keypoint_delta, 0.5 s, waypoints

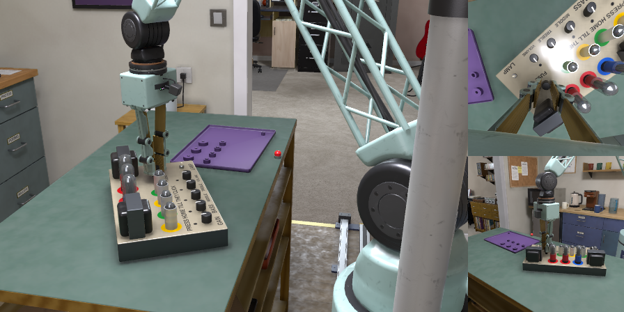R -206 502 1230, 0 100 0, -54 0 -84, 28. Base. Camera 595, 0 37 93, 100 1 0

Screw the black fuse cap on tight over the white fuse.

R500497499464500507537500494 B500500500
